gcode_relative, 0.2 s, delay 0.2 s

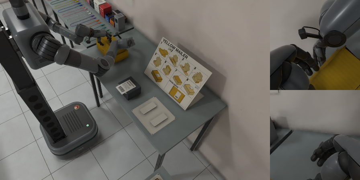R 679 36 52, -2 64 -77, 100 2 0, 39, tips 16 20 124, 26 76 125, 6 75 125, -15 75 121. L 508 43 137, 32 2 -95, -93 18 -31, 44, tips 17 -16 124, 26 -76 125, 6 -77 125, -15 -73 121. Base. Camera -12 -1083 1125, 35 50 -79, 83 -56 1

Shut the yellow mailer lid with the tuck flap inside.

T1 G91 G1 X-0.4 Y-0.3 Z-0.5 A0.0 B0.1 C0.1 S41.7
T1 M100 (thumb) 0.7 -0.8 -1.1
T2 G91 G1 X0.8 Y0.6 Z-5.2 A0.1 B-7.9 C0.1 S33.3
T2 M100 (thumb) 0.2 -5.1 -1.0
T2 M100 (index) -0.1 2.1 -1.0
T2 M100 (middle) 0.0 0.1 -1.0
T2 M100 (ring) -0.1 2.0 0.0
